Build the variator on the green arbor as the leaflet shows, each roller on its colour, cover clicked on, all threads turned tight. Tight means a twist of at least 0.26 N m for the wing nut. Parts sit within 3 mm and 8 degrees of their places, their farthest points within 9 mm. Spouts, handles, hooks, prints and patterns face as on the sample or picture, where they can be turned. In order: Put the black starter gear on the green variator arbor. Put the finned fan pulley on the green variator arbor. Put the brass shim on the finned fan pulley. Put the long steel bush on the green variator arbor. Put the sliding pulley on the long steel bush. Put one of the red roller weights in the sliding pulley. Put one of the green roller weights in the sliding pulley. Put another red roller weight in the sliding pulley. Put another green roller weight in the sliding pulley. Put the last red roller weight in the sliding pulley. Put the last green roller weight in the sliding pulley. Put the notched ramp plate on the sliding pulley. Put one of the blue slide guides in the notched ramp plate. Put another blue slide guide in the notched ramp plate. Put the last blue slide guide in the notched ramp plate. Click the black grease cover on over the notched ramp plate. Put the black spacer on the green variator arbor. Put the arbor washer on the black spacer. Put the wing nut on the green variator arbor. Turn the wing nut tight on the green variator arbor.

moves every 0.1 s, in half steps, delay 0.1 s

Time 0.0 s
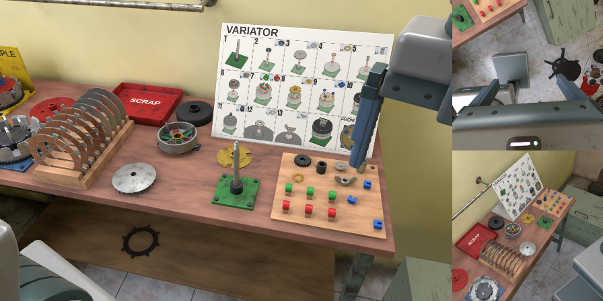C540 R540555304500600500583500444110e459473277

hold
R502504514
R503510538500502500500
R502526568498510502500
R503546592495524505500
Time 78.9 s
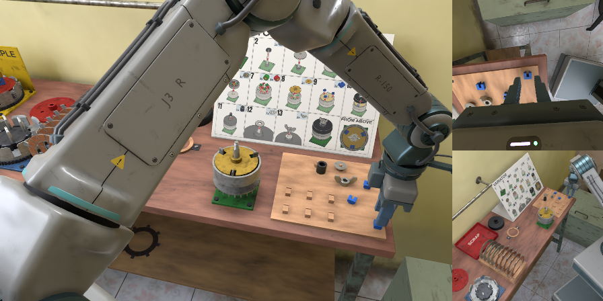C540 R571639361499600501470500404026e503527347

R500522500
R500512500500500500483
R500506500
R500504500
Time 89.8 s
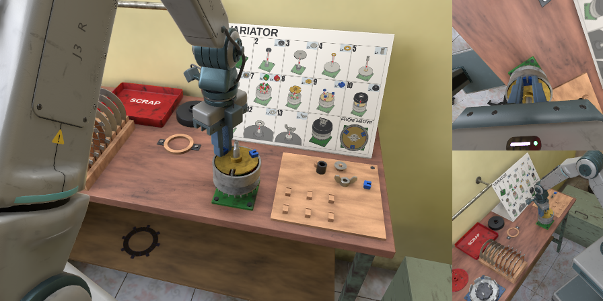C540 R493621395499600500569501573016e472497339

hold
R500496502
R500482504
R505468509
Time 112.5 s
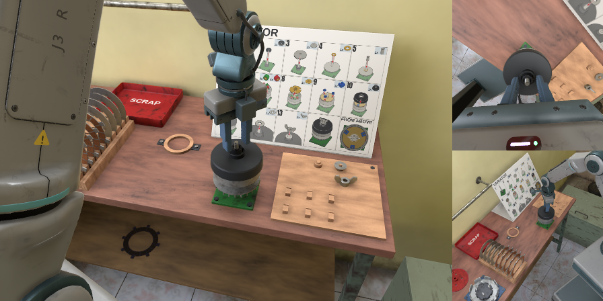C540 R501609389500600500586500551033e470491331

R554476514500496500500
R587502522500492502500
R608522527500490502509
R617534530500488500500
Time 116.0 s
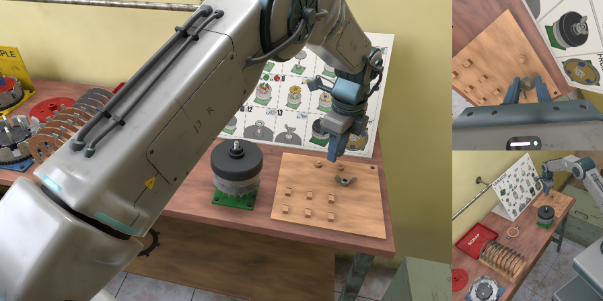C540 R555629402500600502568499574028e505525345

R400434476498486500500
R398438474498484500500
R398442472500484500500
R396446473500486502500
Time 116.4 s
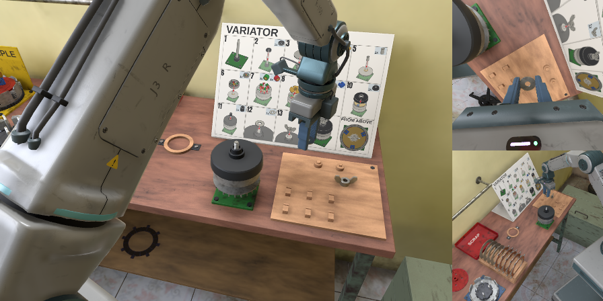C540 R534616397500600502559499580028e492506338

R394452473498486502500
R392458473498486500500
R392468473498488500500e434450468
R398482474498490500500
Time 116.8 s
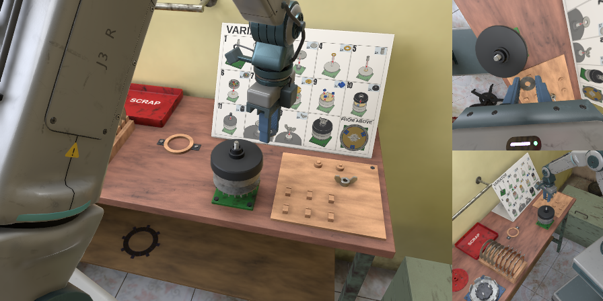C540 R512607391500600501551499586028e479493330

R423504481
R454518489500498500500
R481518494
hold
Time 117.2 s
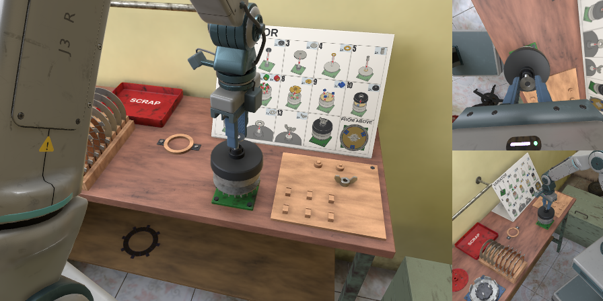C540 R500609388500600501549499587028e474490329

hold
hold
R500508502
R500518502
R500520500
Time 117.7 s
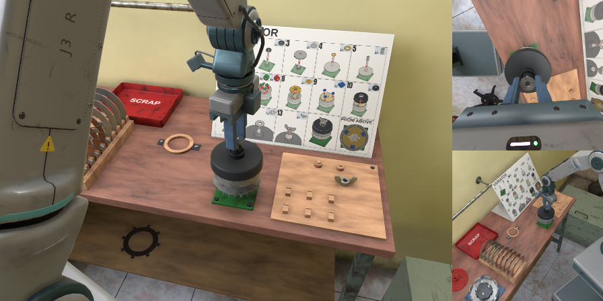C540 R500610388500600501549499587028e474491330

R500518500
R500516500
R500516500
hold
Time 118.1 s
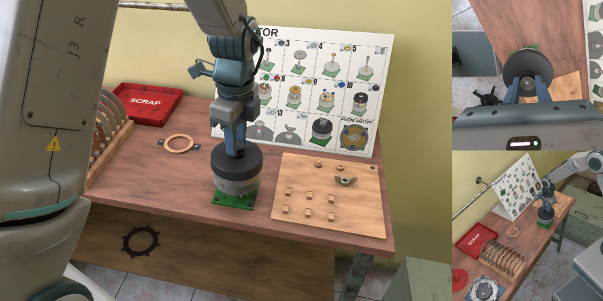C540 R500614388500600501549499587028e475493332

hold
R500504500500498500514
hold
hold
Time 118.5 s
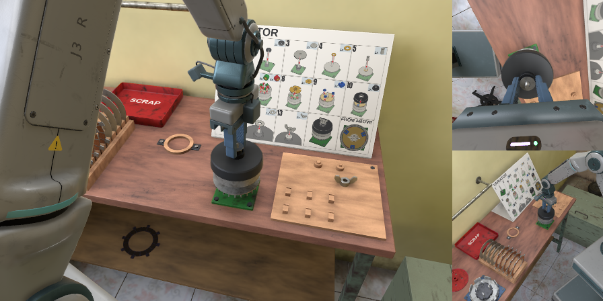C540 R500615388500600501548499587042e475493332

hold
R500496498
R501478496
R509462491
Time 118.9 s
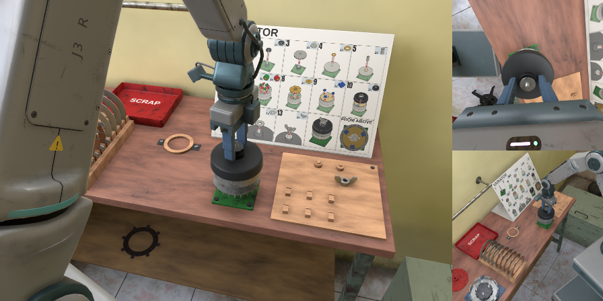C540 R500614388500600501548499588042e475492331

R538468479500498500500
R569486471500492500491
R599510486500486500500
R616526508500480500500
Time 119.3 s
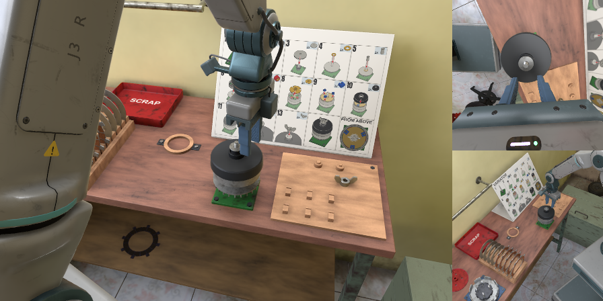C540 R513610384500600501544499590033e481492327

R622542525498476500500
R622548527500474502500
R620554524500474502500
R619558520502474500500
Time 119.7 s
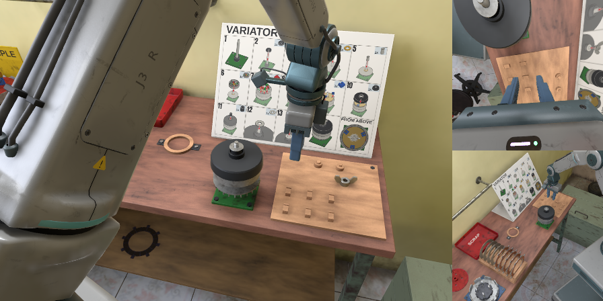C540 R538620389499600501527500596033e498506333

R615564516502476498500e573586523
R608566511502480498500
R583562506500488500500
R555554503500494500500
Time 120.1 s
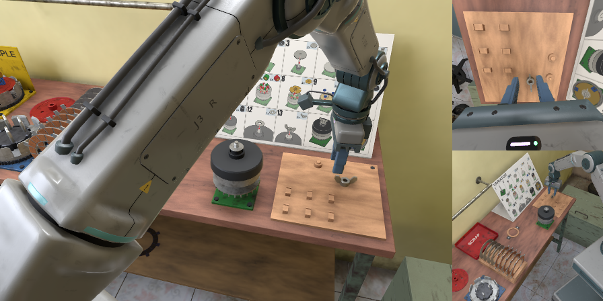C540 R560633392499600501514499599033e513523337

R525532503
hold
hold
hold
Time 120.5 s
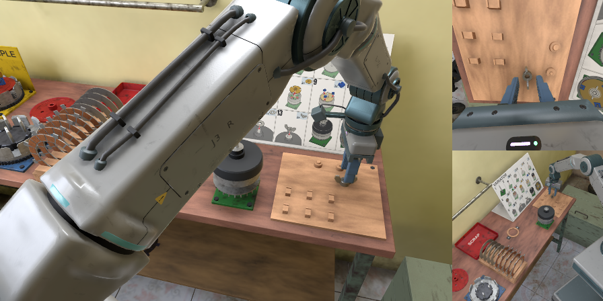C540 R563637392499600501513499599033e515528338

hold
hold
R500516500
R500530500
R500538500
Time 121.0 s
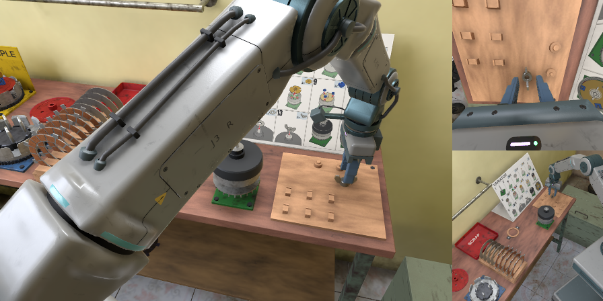C540 R563640392499600501513499599033e516530338

R500532500502500500500
R500522500
R500512500500500500477
hold
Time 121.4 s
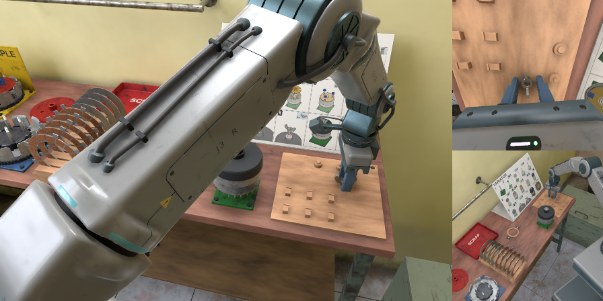C540 R563644392499600501513499599026e517532339

hold
R499504504
hold
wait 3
R490478501
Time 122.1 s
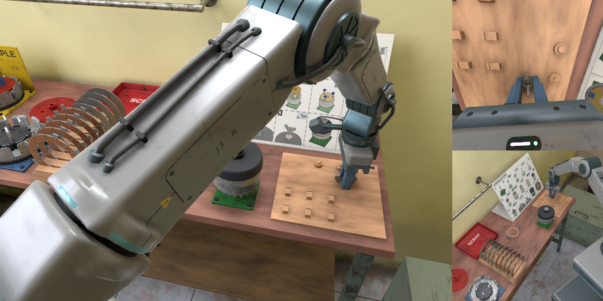C540 R563644392499600501513499599019e517532339

R476450501
R447422498
R421414494500502500500
R403414494
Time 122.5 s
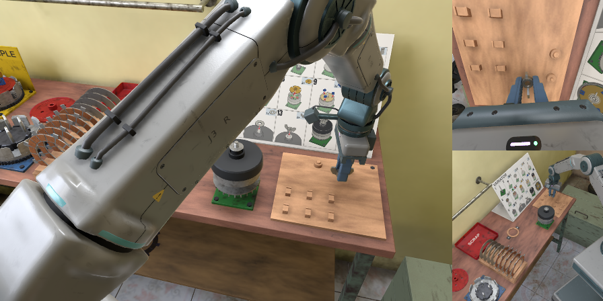C540 R556633392499600502513498599019e510519336

R396420493
R392428493498502500500e423420481
R390432493e421428479
R386434494498502500500e422434475
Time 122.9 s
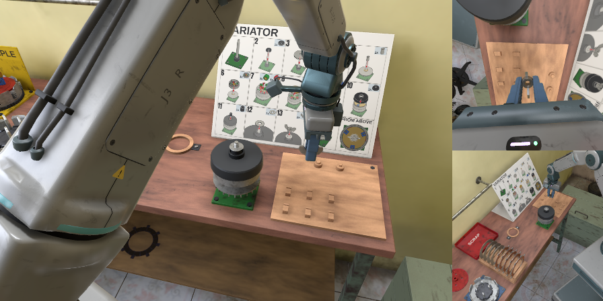C540 R534617390500600502514498599019e494501332

R386440492e426442471
R384452492500502502500e432450472
R388466494
R417490496
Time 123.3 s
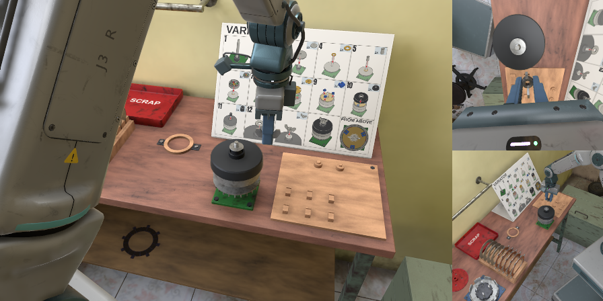C540 R510606389500600501515499599019e479490326

R447512498498500500500
R478516499
R492508499
R500500500
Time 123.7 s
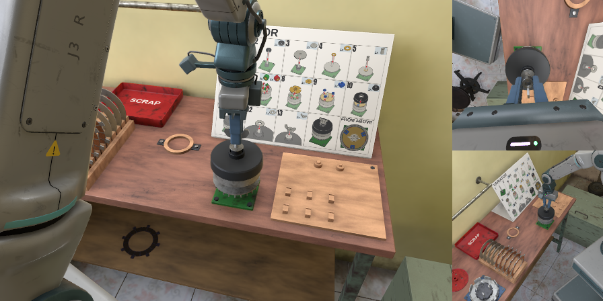C540 R500607388500600500515500599019e477490326

hold
hold
hold
R500508500
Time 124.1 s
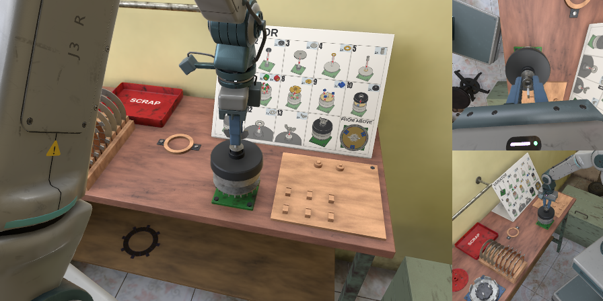C540 R500607388500600500515500599019e477490326

R500516500
R500520500
R500516500
R500510500
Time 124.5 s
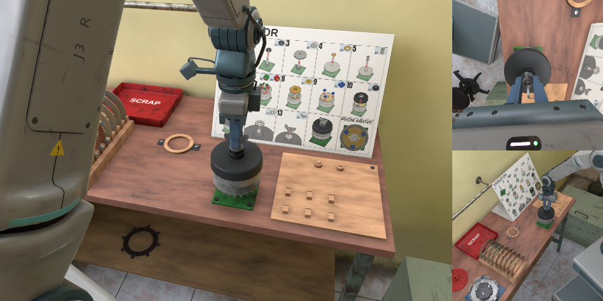C540 R500610388500600501515499599019e478491328

hold
hold
R500506500500548500500
R500504500500598500500
R500504500500622500500
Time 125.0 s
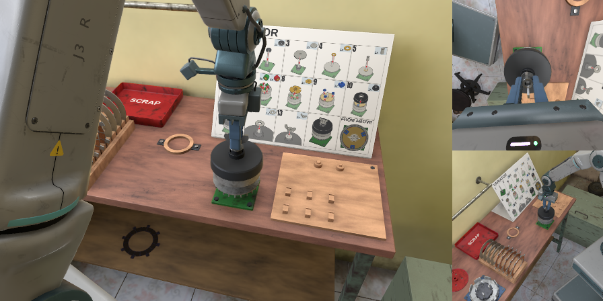C540 R500610388500600501536500593019e475491329

R500504500500622500500
R500504500500624500500
R500504500500624500500e462504519
R498504500500624502500
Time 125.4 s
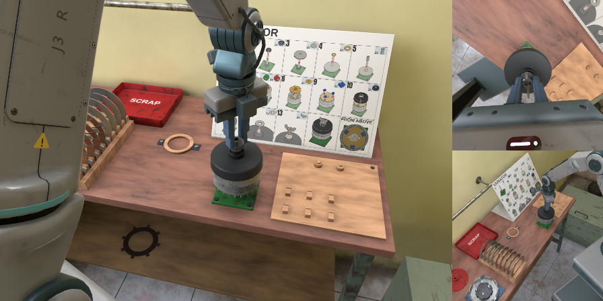C540 R500610388499600500595501532019e469491332

R498504500500624500500
R498504500500624500500
R498504500500624502500
R498504500500624502500e462512521
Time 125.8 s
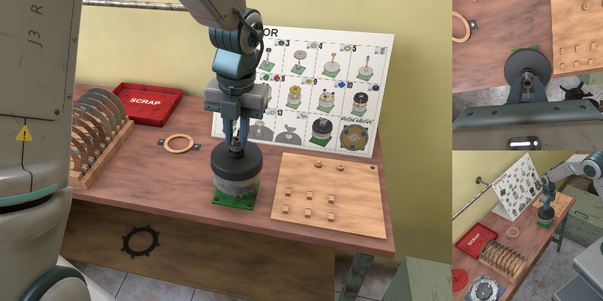C540 R500610388499600500586501448019e462493335

R498504500500614500500
R498504500500574500500
R500504500500532500500
hold
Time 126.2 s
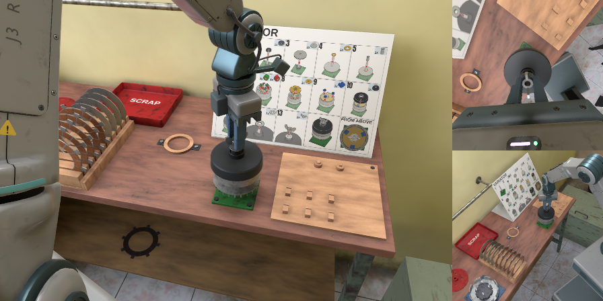C540 R500610388499600501537501407019e456494338

hold
R500504500500500500510
hold
hold
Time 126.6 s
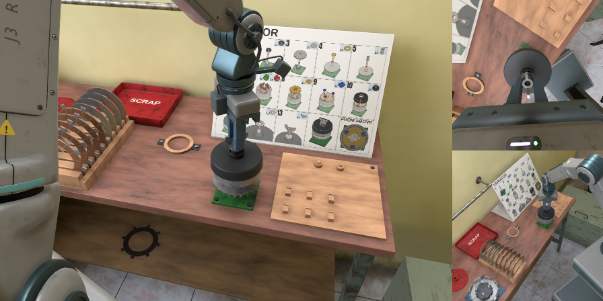C540 R500611388499600500536501407029e456494338

R500498500
R500496500
R500480500
R500466500
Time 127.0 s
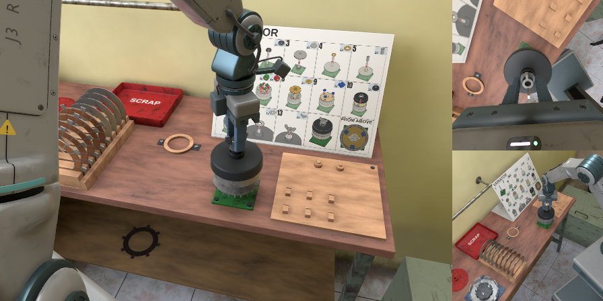C540 R500611388499600500536501407029e456494337

R497468510
R493484523500500500471
R494498531
R501504526
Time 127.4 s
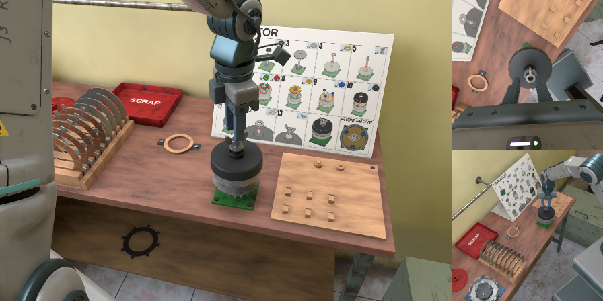C540 R499605391499600500536501407012e455494337

R521508509500502500500
R537510491500504500500
R537506471500506500500
R523502459500506500500
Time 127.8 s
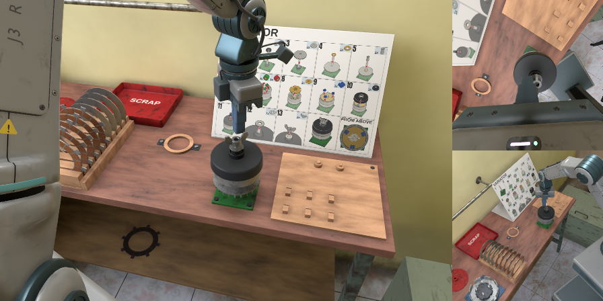C540 R504607392499600500534501406000e458495339

R504500451500508500500
R484500454500508500500
R462500468500506500500
R452500486500506500500
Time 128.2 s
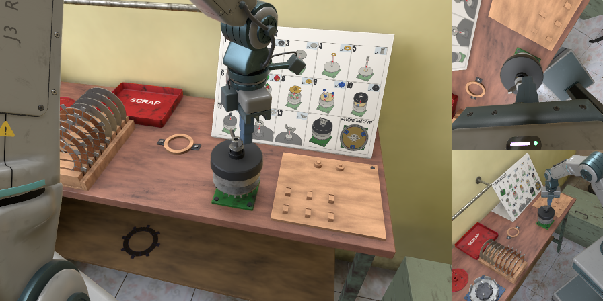C540 R504607384499600501529501404000e457491334

R453500508498506500500
R461500529498506500500
R477502543500506502500
R496500549500506502500
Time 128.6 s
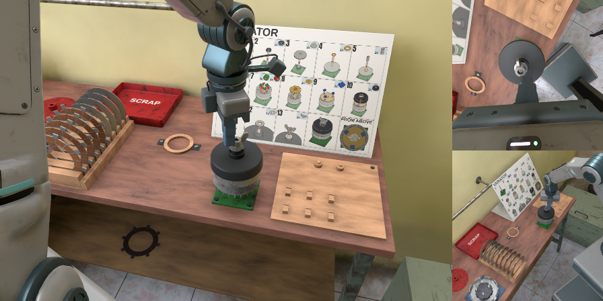C540 R495607386499600500525500403000e453492335

R520500544500506500500
R538500534502506500500
R548500510502506500500e518516518
R551500490502506500500e517508508
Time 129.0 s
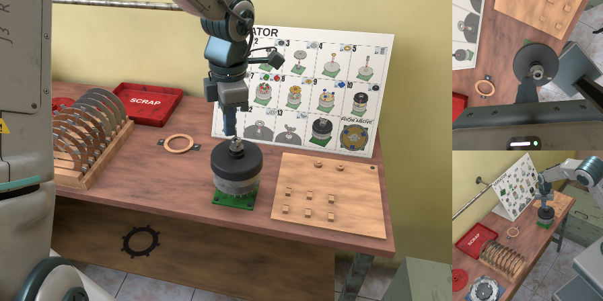C540 R499607394499600500520501402000e455496340

R539500469500506500500e515496494
R521500455500506500500
R500500452500506498500
R480500454500506498500
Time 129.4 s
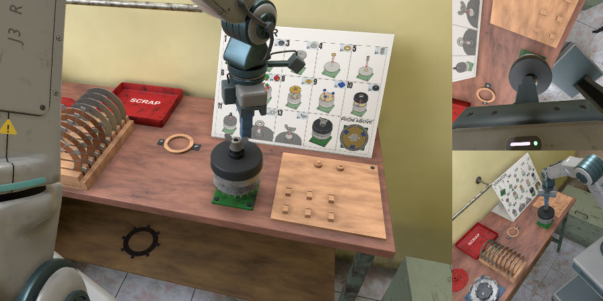C540 R506607388499600501516501401000e457494337

R462500470498506500500
R452500488498506500500
R451500512498506500500
R460500531500506500500
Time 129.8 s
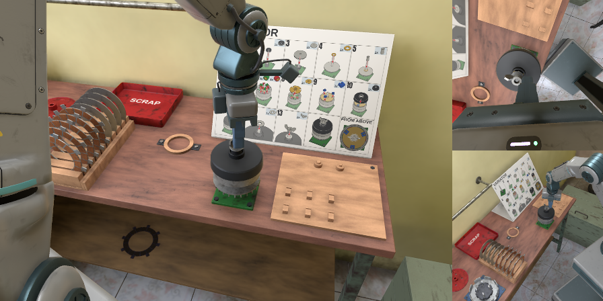C540 R499607383499600500511501401000e452491334

R481500545500506502500
R500502548500506502500
R523500543500506500500
R538500530500506500500
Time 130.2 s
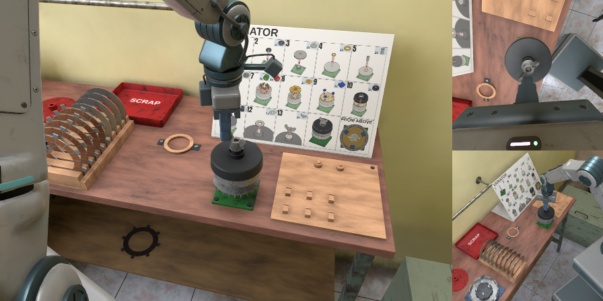C540 R496608391499600500507500400000e451495339

R549500506502506500500
R549500488502506500500
R538500467502506500500
R519500455500506500500
